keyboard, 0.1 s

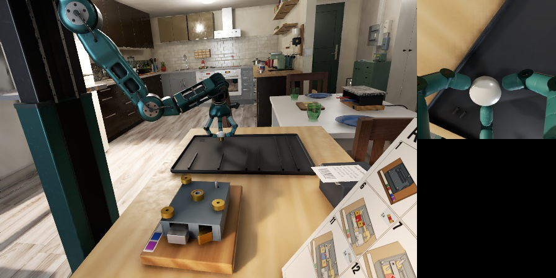R 32 330 983, 1 100 0, -1 0 -100, 48, tips 0 -33 137, 28 16 136, -28 16 137. Base. Camera 1154, -2 33 95, 100 7 0

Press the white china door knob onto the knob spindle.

> x1
